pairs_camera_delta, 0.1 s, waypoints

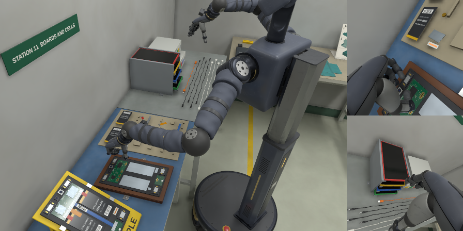R 131 -429 1437, -4 79 61, -67 -47 57, 96, tips 15 -12 123, 21 106 124, 4 106 125, -13 107 122, -28 104 102. L -249 190 1211, 0 87 50, 81 29 -51, 16, tips 17 -24 107, 17 -66 108, 7 -44 74, -10 -40 66, -22 -39 59. Base. Camera 957, 5 -79 -61

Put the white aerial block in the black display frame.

R: position x=+1 y=+0 z=-1 | L: position x=+0 y=-30 z=+40 rotation rx=-2.6 ry=+16.7 rz=+20.9 grip=-6 thumb thumb_x=+0 thumb_y=-5 thumb_z=+0 index index_x=+0 index_y=+2 index_z=+0 middle middle_x=+0 middle_y=-1 middle_z=-1 ring ring_x=+0 ring_y=-1 ring_z=-1 little little_x=+0 little_y=+0 little_z=+0 | base forward=+0 left=+0 turn_left=+0.0
